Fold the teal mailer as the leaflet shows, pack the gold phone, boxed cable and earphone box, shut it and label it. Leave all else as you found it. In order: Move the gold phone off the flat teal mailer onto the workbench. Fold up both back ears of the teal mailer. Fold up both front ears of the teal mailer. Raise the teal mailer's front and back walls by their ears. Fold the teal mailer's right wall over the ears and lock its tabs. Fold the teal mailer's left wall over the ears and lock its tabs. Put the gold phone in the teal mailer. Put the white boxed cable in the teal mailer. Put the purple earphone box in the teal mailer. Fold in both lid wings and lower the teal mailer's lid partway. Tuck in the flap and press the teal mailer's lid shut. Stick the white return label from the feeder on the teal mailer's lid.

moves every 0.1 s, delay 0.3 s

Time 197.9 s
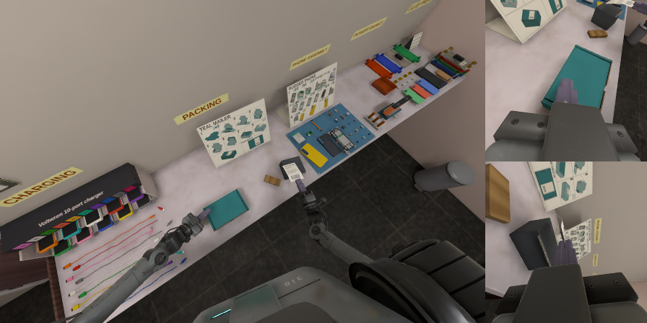C568 R568715306470509595497400509000e604638209 L455716268556553564575500434000e387622181 E480569

R452502476500496500500
R451501476501496501500
R451501476500496500500
R451502475500496500500
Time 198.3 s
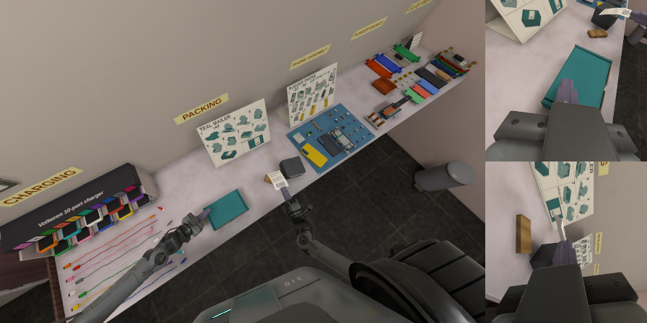C568 R546716295465509593497400509000e597640205 L455716268556553564575500434000e387622181 E480569

R451503475500496500500
R451503475500496500500
R451502476500496500500
R451501476500496500500
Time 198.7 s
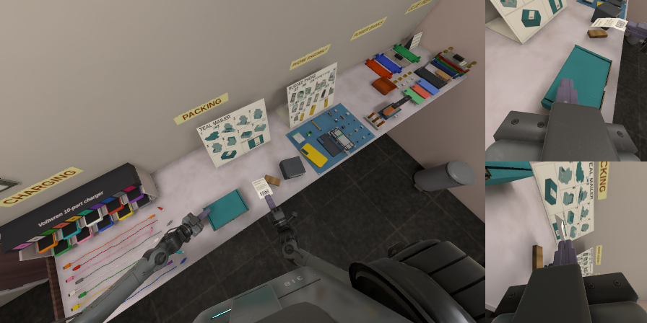C568 R524716284460509591496400508000e587642202 L455716268556553564575500434000e387622181 E480569

R451502476500496500500
R451502475500496500500
R451502475500496500500
R455502477499496500500
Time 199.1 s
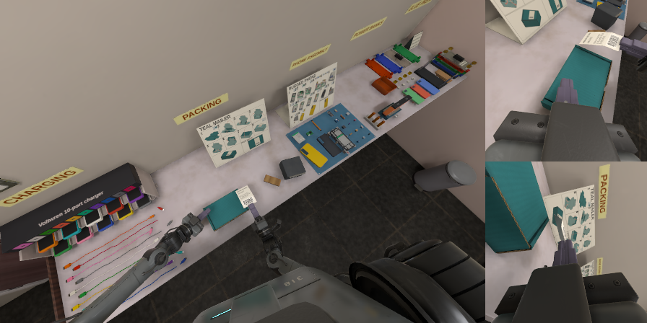C568 R502717273454508589496400507000e575644200 L455716268556553564575500434000e387622181 E480569

R472501487499497500500
hold
R501500500
hold
